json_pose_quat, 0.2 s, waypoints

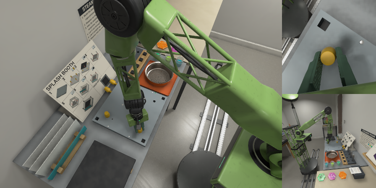R 569 187 32, -30 16 -94, 47 88 0, 29. Base. Camera 372 441 938, 33 -42 -84, -77 -64 2
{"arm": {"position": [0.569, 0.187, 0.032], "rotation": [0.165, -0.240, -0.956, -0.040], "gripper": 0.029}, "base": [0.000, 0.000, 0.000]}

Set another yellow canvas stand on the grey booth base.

{"arm": {"position": [0.569, 0.187, 0.031], "gripper": 0.000}}
